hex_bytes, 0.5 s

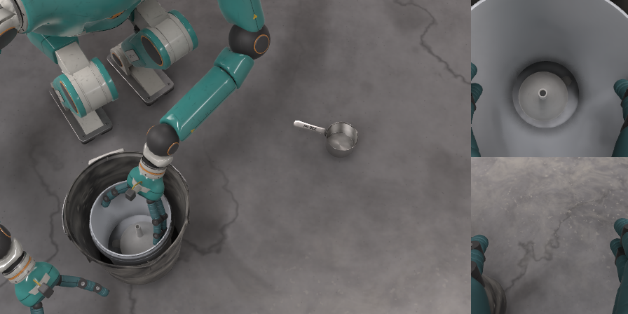R -304 1495 349, 61 64 -46, -60 -1 -80, 126, tips 0 -75 146, 12 74 147, -12 74 147. L -229 1652 618, -35 80 -49, -82 -1 57, 126, tips 0 77 143, 12 -80 143, -12 -79 143. Camera 1829, 1 90 43, 100 -1 0

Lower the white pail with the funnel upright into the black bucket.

8008008008008008000008008008008008008008008008008087F87F080080080011B8006CB88E80093B88380092887A
